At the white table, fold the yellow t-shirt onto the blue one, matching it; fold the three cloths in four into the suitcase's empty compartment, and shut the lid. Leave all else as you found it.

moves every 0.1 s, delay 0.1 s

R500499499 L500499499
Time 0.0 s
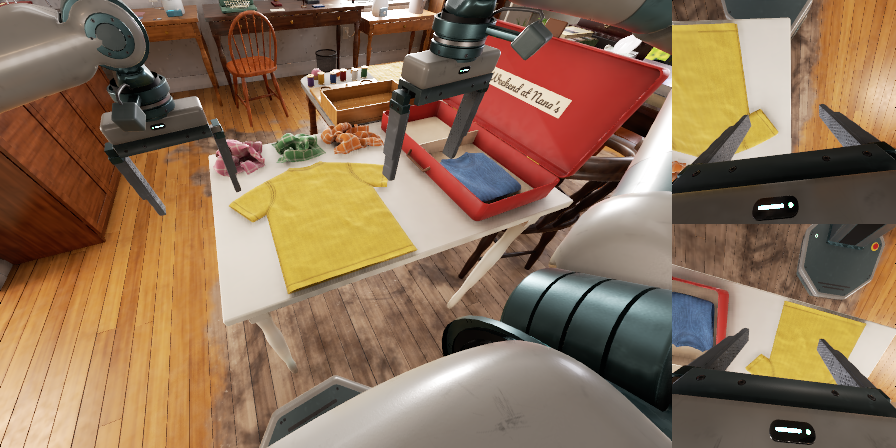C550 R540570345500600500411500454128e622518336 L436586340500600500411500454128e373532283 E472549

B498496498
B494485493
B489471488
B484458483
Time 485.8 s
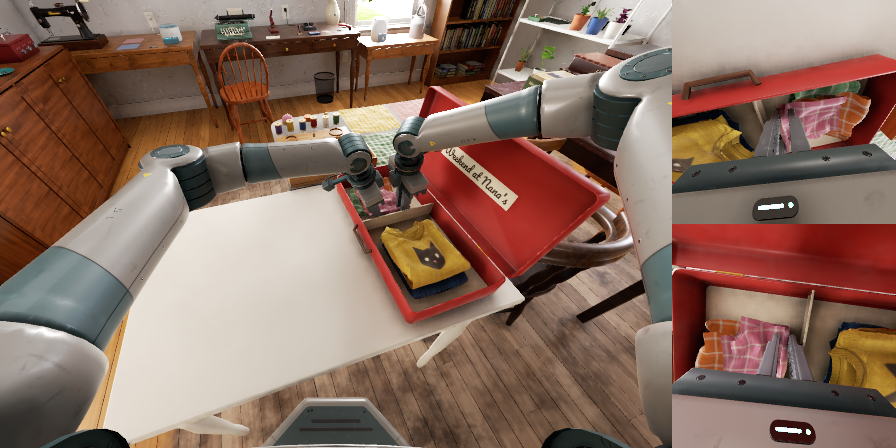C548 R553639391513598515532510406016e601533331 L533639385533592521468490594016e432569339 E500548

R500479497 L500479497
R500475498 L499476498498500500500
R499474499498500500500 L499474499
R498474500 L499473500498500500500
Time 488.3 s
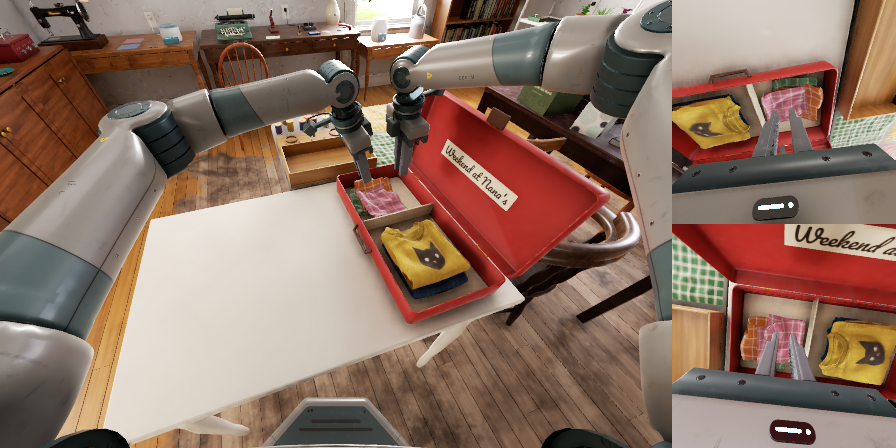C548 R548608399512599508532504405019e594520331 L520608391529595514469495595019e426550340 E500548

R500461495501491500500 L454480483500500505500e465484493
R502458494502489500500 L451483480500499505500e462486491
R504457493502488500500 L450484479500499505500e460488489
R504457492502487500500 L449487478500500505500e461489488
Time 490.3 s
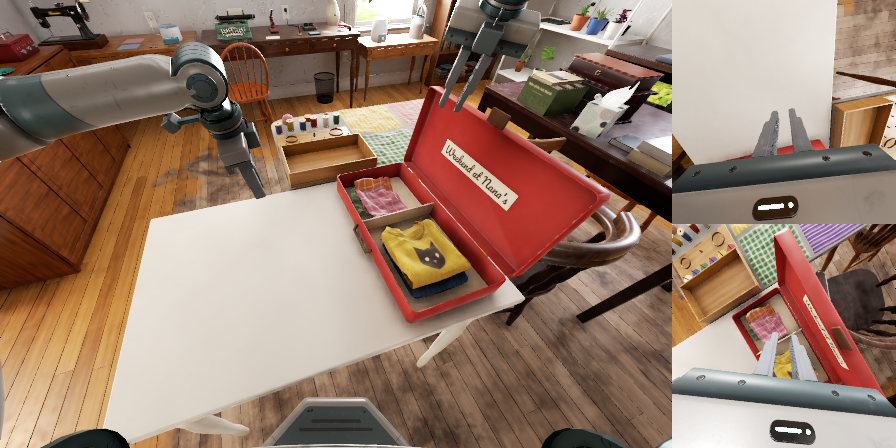C548 R565558389495596528595513472022e624504307 L453599364506598516469486594019e372540316 E500548

R524481491503479500500 L459501479500500504500
R526482491503479500503 L459501479500500504500
R529485491503479500500 L458501479500500504500e475499473
R531488491504479500500 L457501478500500504500
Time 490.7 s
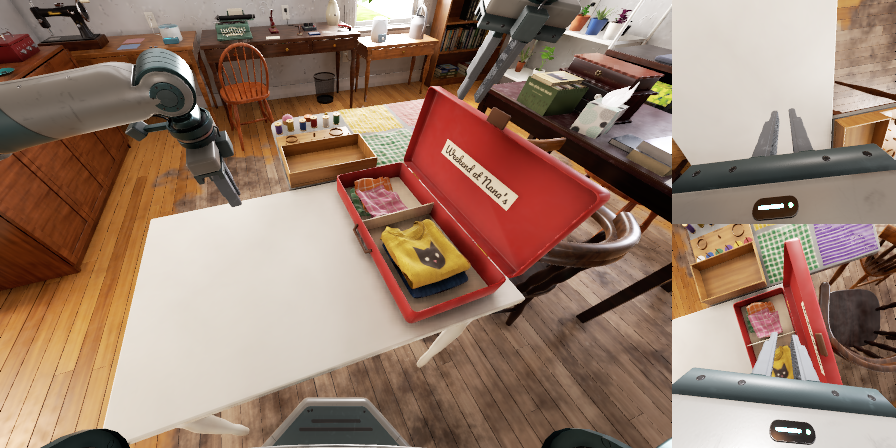C548 R573552387489595529599513495025e632506301 L440600358502599517469485594019e363541307 E500548

R532492490504479500500 L456502478500500504500
R534497489504480500500 L455502477500500504500
R535501489503481499500e522515482 L457503478500499504500
R534505489503483499500e521516483 L461503480500499504500
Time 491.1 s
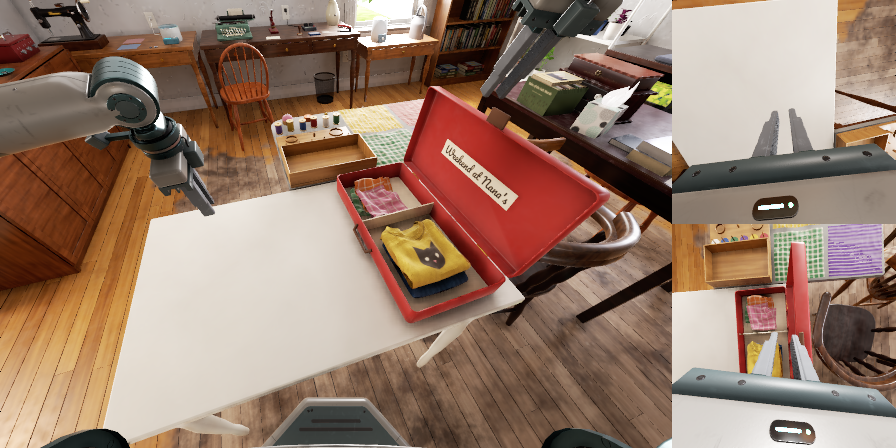C548 R583551384482594530597513518025e640511295 L426601351498599517470483594019e354542296 E500548

R530507491502486499500e517513486 L468503483
R523507493501489500500 L476502487500500503500
R515504495 L485501491
hold
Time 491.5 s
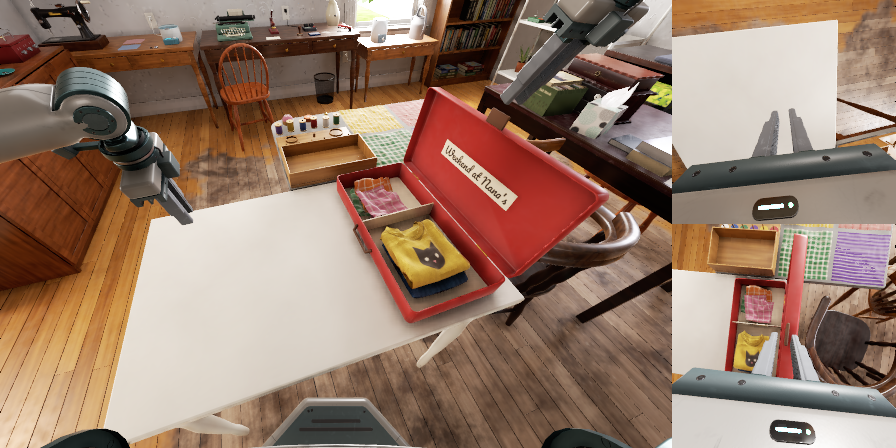C548 R592553382478593529594512531025e645515291 L417602347495598517470482594019e349543289 E500548

R503500498
hold
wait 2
R499501500
R499504501
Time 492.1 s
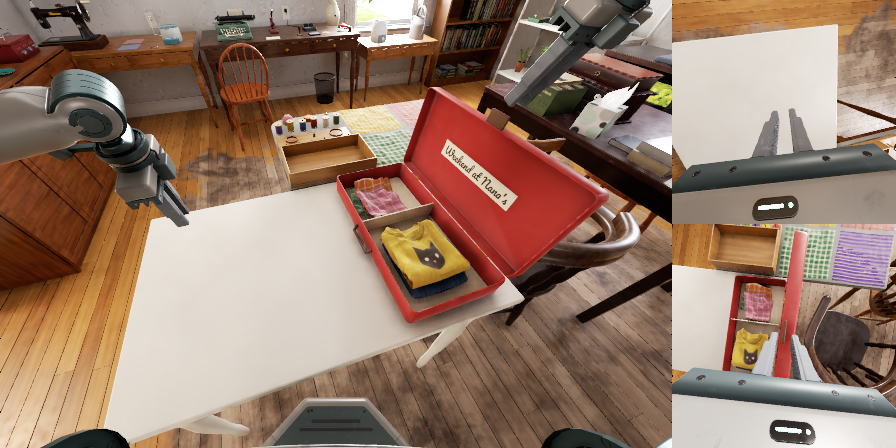C548 R592554382478593528594512532025e645516290 L416602346495598517470482594019e349543288 E500548

R498508502
R497512503501500500495
R496515503
R496518504500500500496
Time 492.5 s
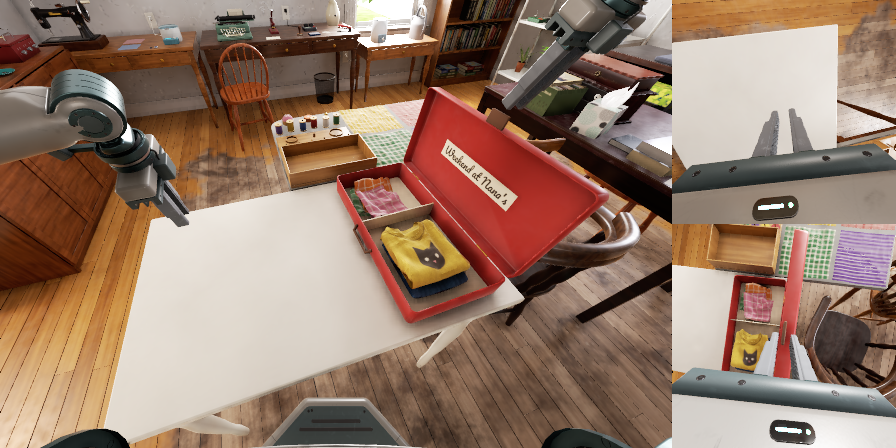C548 R592557383478593529594512532020e645517291 L416602346495598517470482594019e349543288 E500548

R496518504
R496517504
R496513503
R497510502
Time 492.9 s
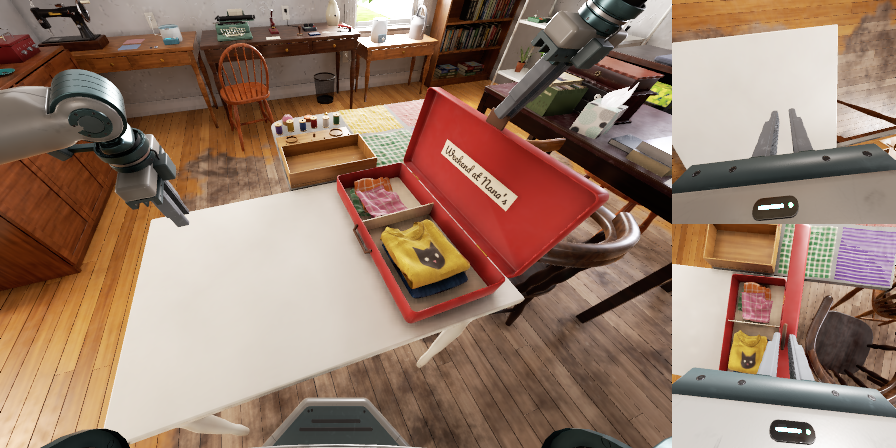C548 R591562384478593528594512532016e645519292 L416602346495598517470482594019e349543288 E500548

hold
R499503500501500500497
R500500499
hold
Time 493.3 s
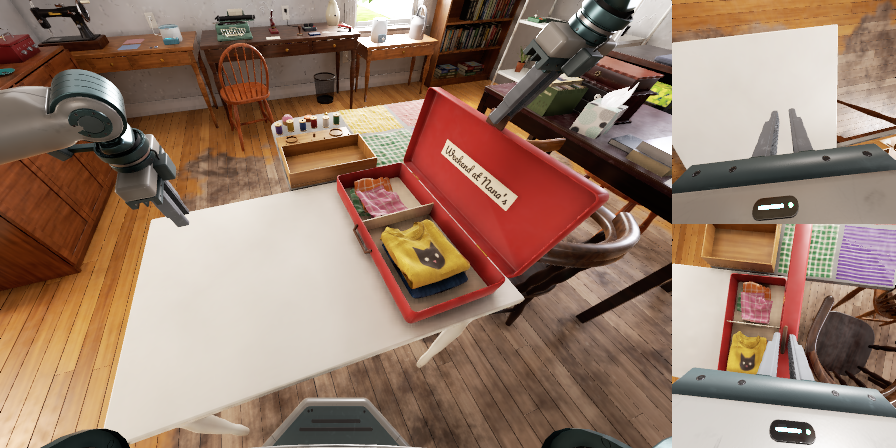C548 R590564385478593528594512532013e645520293 L416602346495598517470482594019e349543288 E500548

R500499499500500500500
hold
hold
hold
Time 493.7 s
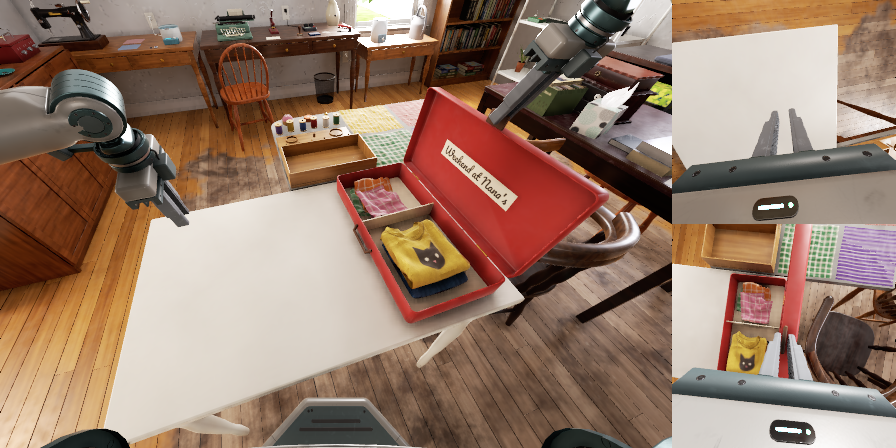C548 R590565385478593529594512532013e645520293 L416602346495598517470482594019e349543288 E500548

R497498497501500499500
R493498496501500497500
R487497494502500494500
R481497492503500492500
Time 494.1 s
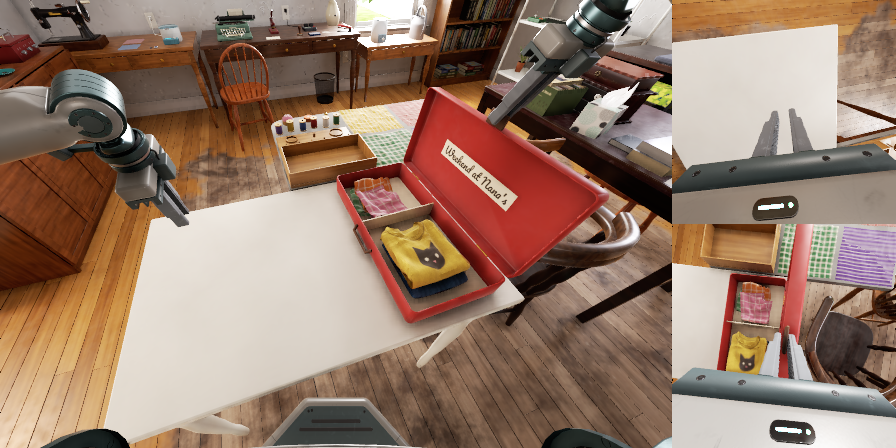C548 R589564385480593529594510532013e645520293 L416602346495598517470482594019e349543288 E500548

R475497490504500489500e487483508 L499499499
R471497489504500488500e483480510
R469498488505500487500
R468499488505500486500
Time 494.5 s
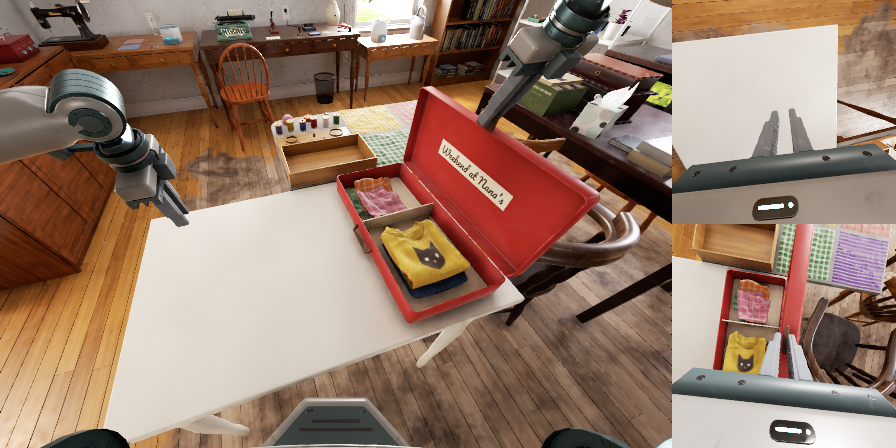C548 R580564382492594534595496532013e641513295 L416602346495598517470482594019e349543288 E500548

R468501488505500486500
R469503488504500486500
R469504488504500487500
R469505488505500487500
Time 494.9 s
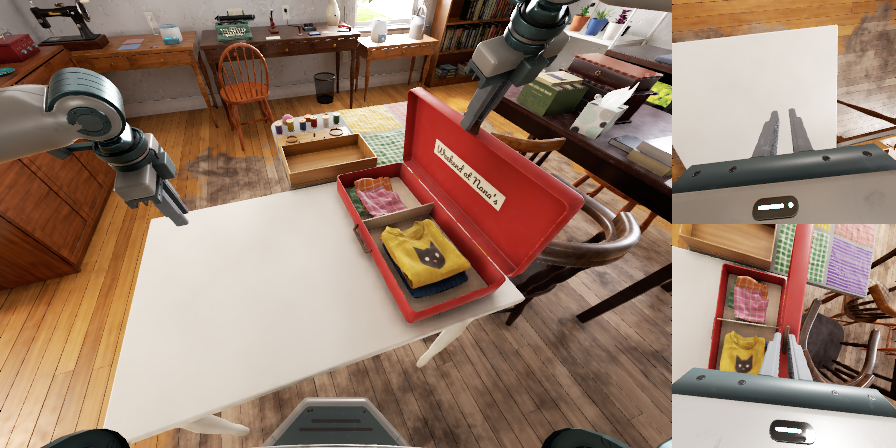C548 R571564379505592538593482532013e635508299 L416602346495598517470482594019e349543288 E500548

R469506488505500486500
R469508488505500486500e462480522
R470509489505500486500e459481523
R470510489505500486500e456483523
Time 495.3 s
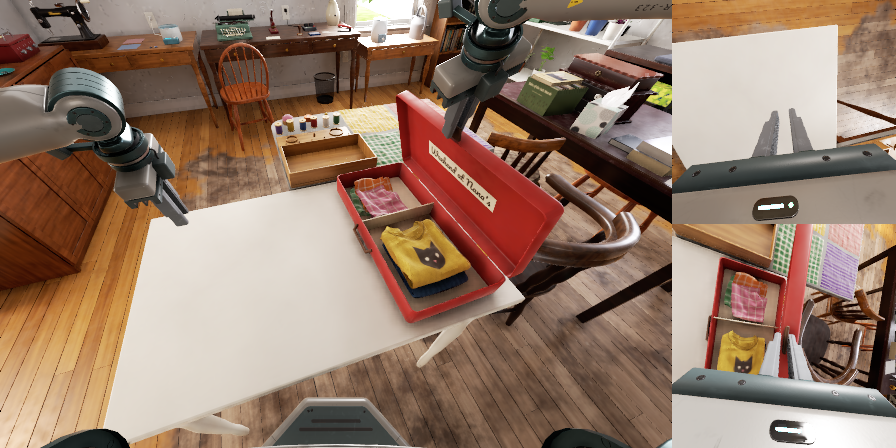C548 R560567375521588543589465530013e622501307 L416602346495598517470482594019e349543288 E500548

R471512489504500486500e454486524
R472513489504500487500e452488524
R472514489504500487500
R474515489505500487500
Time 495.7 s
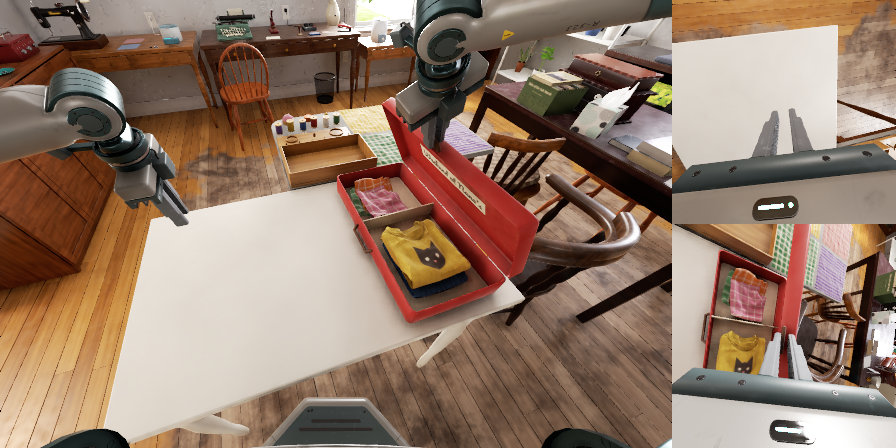C548 R552571372532583547583452528013e611497312 L416602346495598517470482594019e349543288 E500548

R476515490505500487500
R479514491504500489500
R483512493503500491500
R488509494502500493500
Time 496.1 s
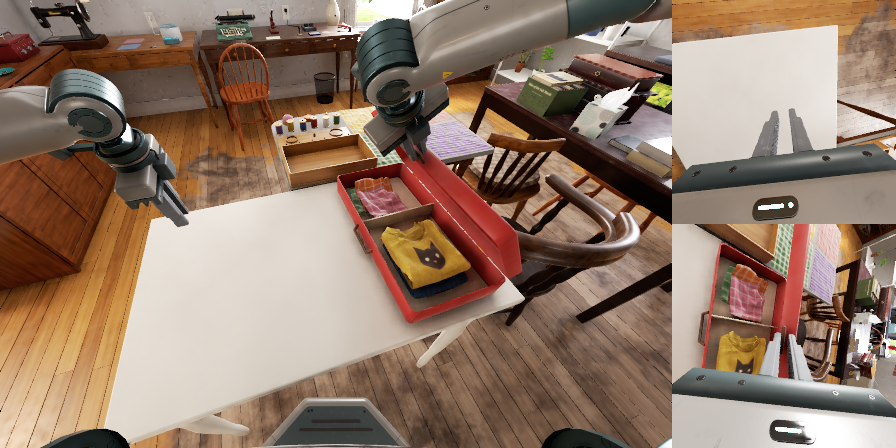C548 R545576369543575550576440525013e596495319 L416602346495598517470482594019e349543288 E500548

R493505496
hold
hold
hold
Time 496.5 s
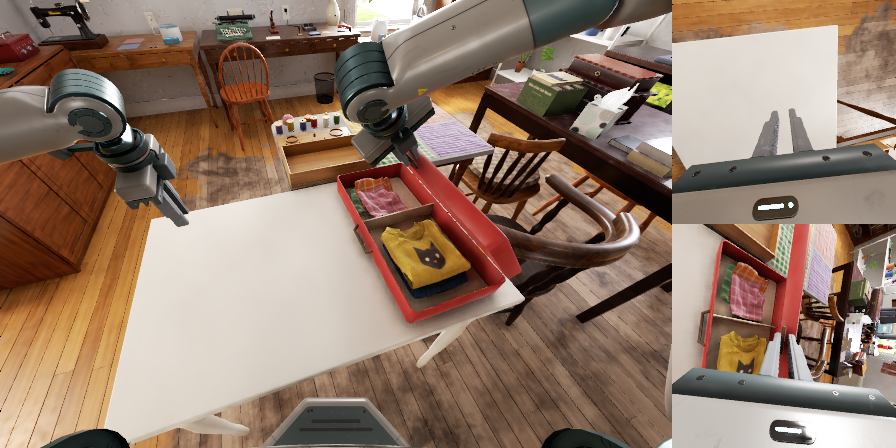C548 R542578369546572551573436525013e588496322 L416602346495598517470482594019e349543288 E500548

hold
hold
hold
R502500499 L501499499
R503500499
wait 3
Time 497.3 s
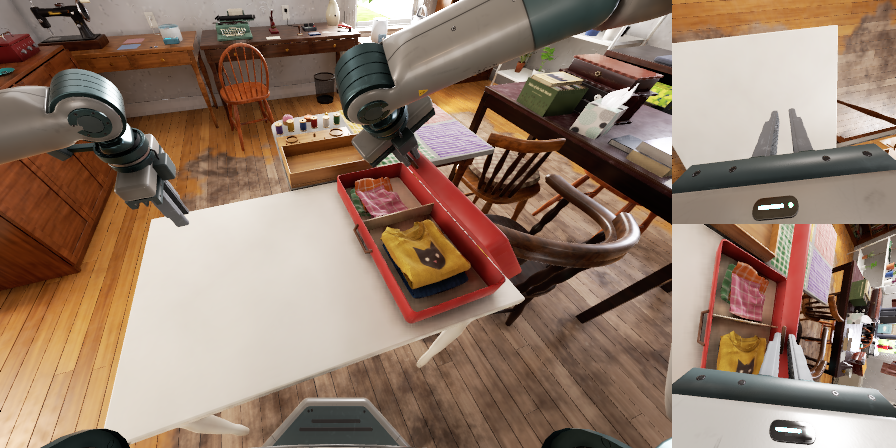C548 R542578369546572551573436525013e589496322 L416602346495598517470482594019e349543288 E500548

hold
R499501498501500499500
R496503497501500497500
R493507496502500495500
R489510495502500493500
R486513494503500492500
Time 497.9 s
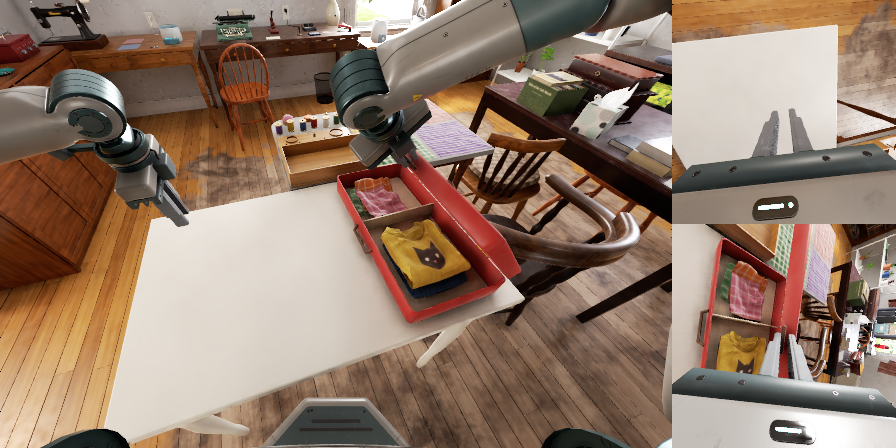C548 R541579368549570552570433524013e583496324 L416602346495598517470482594019e349543288 E500548

R484515493504500491500
R484517493504499490500
R484518493504499489500
R484518493504500489500e450513510
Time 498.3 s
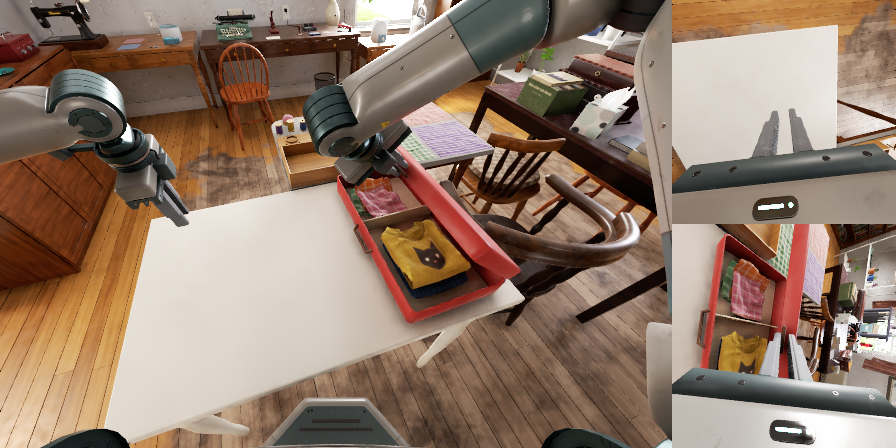C548 R536584367554564554564427522013e574498327 L416602346495598517470482594019e349543288 E500548

R484519493504500489500e444509505
R485520493504500489500e441506501
R486520493504500489500e443509500
R487521494504500490500
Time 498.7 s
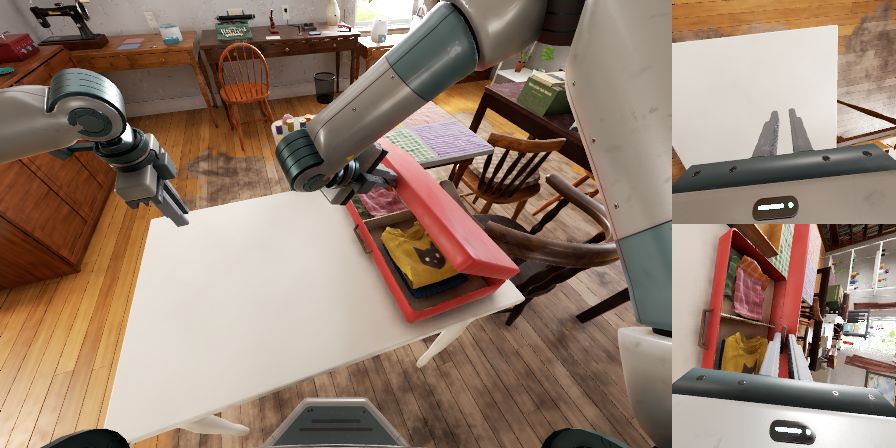C548 R531590365562554557555418519013e557501329 L416602346495598517470482594019e349543288 E500548

R488522494503500490500
R488522494503500491500
R489523495503500491500
R489523495503500492500
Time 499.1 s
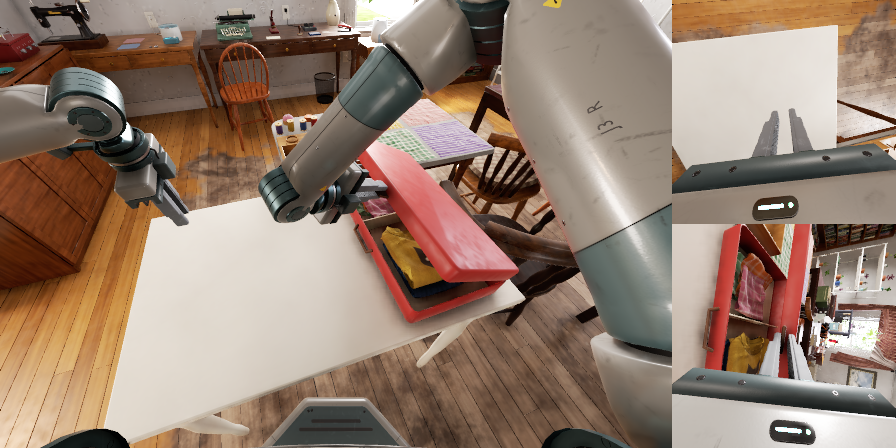C548 R527597363567545559545412515013e542507330 L416602346495598517470482594019e350543289 E500548

R490524495503500493500
R490525495503500493500
R491525495503500493503
R492526495502499493500
